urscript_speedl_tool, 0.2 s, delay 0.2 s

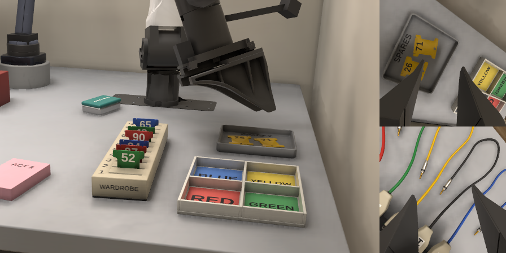R -690 130 739, 15 81 -56, -67 -34 -67, 75. L 109 171 667, 36 92 -18, 17 -25 -95, 49. Camera 984, 1 30 95, 100 -4 0

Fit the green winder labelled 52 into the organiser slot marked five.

speedl(in_tool([0.000, 0.000, 0.000, 0.00, 0.00, 0.00]), a=5) # right
rq_move(0) # right
speedl(in_tool([-0.195, 0.099, -0.022, 0.21, -0.02, 0.33]), a=5) # left
rq_move(210) # left
